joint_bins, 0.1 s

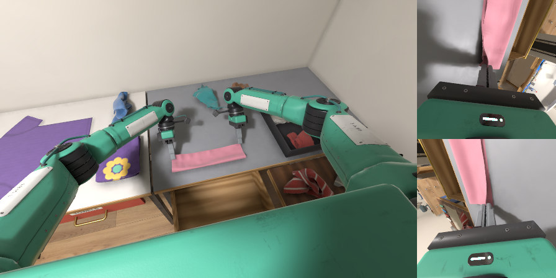R joints 64 27 -88 56 96 -105 -61, 567 -257 827, -67 -1 -75, 75 2 -67, 1. L joints 60 8 -80 51 92 -105 -45, 550 51 826, -66 -2 -75, -75 -2 66, 2. Torso joints 727. Base. Head -12 54. Camera 128 -16 1508, 57 -12 -81, -21 -98 0

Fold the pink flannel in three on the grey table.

128 128 128 128 128 128 128 20 128 128 128 128 128 128 128 21 128 128 128 128 128 128
